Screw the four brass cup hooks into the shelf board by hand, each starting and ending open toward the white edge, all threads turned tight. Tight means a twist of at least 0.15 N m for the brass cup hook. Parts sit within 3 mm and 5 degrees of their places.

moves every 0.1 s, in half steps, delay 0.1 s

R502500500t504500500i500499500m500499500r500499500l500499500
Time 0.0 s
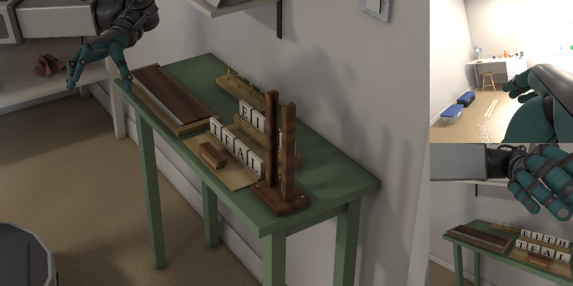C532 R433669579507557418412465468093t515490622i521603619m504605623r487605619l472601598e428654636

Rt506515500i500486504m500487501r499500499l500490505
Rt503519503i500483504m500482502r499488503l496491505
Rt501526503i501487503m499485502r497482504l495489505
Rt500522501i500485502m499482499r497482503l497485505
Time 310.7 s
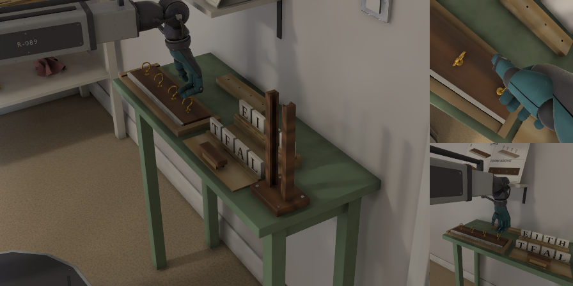C532 R463725668453584471576555535000t564595580i523570606m505573612r488568606l470562592e443668661

R500528502
R500526502500506500500
R499516510504542501500
R498506518506580503500
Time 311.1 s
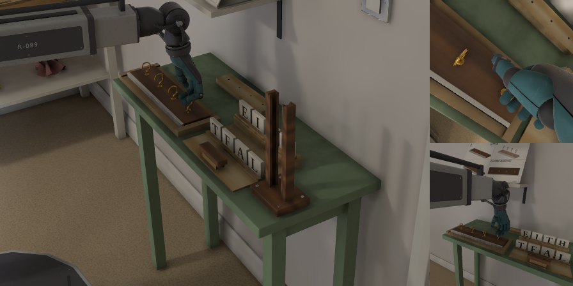C532 R462731669451584474578555531000t564595580i523570606m505573612r488568606l470562592e443672661

R501500524507598505500
R503498526505600505500
R509498527505600507500m501500499
R515498524507600507500
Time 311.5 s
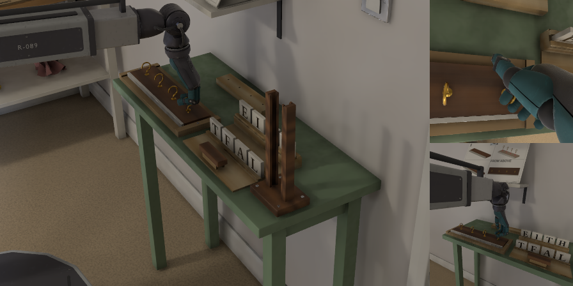C532 R462731675445582517578557475000t564595580i523570606m504574612r488568606l470562592e444672662

R519498522507602507500i499501501
R522498517509602507500
R526498513511602507500i498501501m502498500
R527498507511600505500
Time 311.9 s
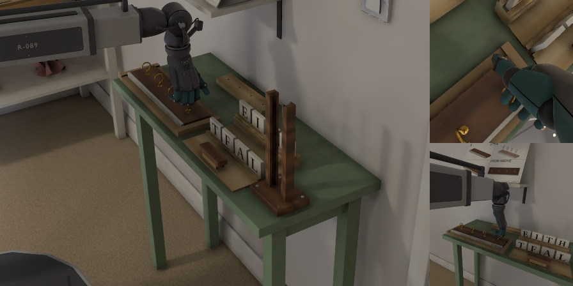C532 R467730681470578555537563432000t564595580i523570606m503575612r488568606l470562592e445672662

R529498502510600503500m502497500
R528500498510602501500
R527500493508602501500m503497499
R525500489508602501500m503496499
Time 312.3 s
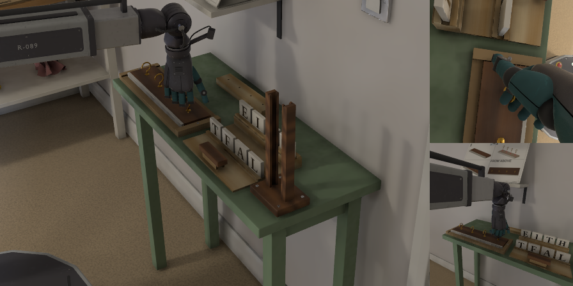C532 R474729681517573566481568429000t564595580i522570606m504574612r488568606l470562592e444672661

R522500483508602501500
R518500484508588501500i499501500m502496498
R507502493504530501500
R499500504498472498500i499502500
